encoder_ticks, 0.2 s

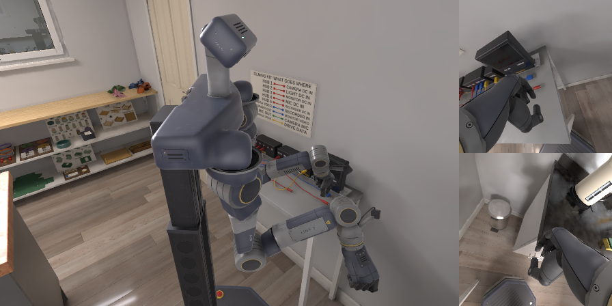R joints -45 13 36 105 -30 -102 62, 429 -187 109, -4 22 -97, 46 -86 -21, 6, tips 17 32 106, 18 62 108, 6 43 74, -10 40 66, -22 39 59. L joints -14 9 3 107 -25 -102 63, 428 203 109, -4 -19 -98, -51 -84 18, 6, tips 17 -32 106, 18 -62 107, 7 -44 74, -10 -40 66, -21 -40 59. Torso joints 723. Base. Camera 128 -698 835, -10 86 -49, 100 8 -5
1540,2197,2455,3244,1702,891,2757,6,17,32,106,18,62,108,6,43,74,-10,40,66,-22,39,59,1887,2151,2085,3262,1766,892,2768,6,17,-32,106,18,-62,107,7,-44,74,-10,-40,66,-21,-40,59,723,0,0,2048

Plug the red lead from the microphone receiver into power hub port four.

1540,2196,2455,3245,1702,891,2758,6,16,32,106,18,62,108,6,44,74,-10,40,65,-21,39,60,1952,2102,2118,3288,1781,1019,2611,6,18,-32,107,18,-61,107,7,-44,74,-10,-40,66,-21,-40,59,723,0,0,2048
